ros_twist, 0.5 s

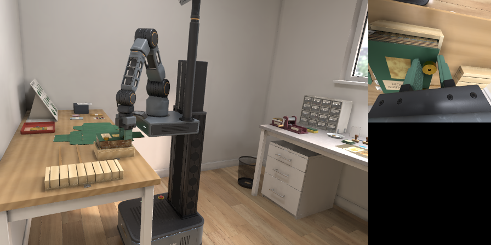R 319 245 103, 0 0 -100, -32 95 0, 30. Base. Camera 612 1355 460, -47 -85 -23, -88 47 8

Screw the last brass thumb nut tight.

twist: {linear: {x: 0.000, y: 0.000, z: 0.000}, angular: {x: 0.00, y: -0.01, z: 0.32}}
gripper: {position: 0.000}
cmd_vel: {linear: {x: 0.000, y: 0.000}, angular: {z: 0.000}}
